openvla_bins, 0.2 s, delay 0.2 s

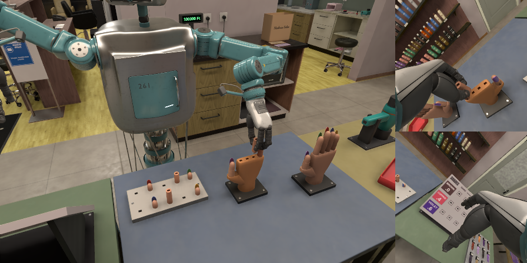R -485 -60 594, 1 83 56, 36 51 -78, 96, tips 15 -12 123, 21 106 124, 4 106 125. L 177 39 722, 1 83 56, -38 -52 77, 11, tips 15 -33 124, 22 -61 126, 4 -58 125. Base. Camera 1431, -1 -83 -56

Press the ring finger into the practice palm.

128 128 128 128 128 128 255 128 128 128 128 128 128 128 128 128 128 133 131 128 128 128 0 128 128 128 128 128 128 128 128 128 128 128 128
